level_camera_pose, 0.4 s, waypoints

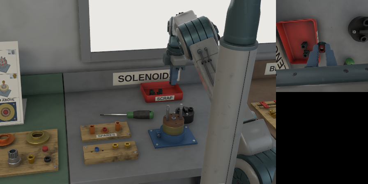R 154 620 1279, -1 100 8, 20 8 -98, 14. Base. Camera 730, 1 47 88, 100 -3 0
R538655570499600508520508402014 B500500500

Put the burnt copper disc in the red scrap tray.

R540664587498599511520512403000
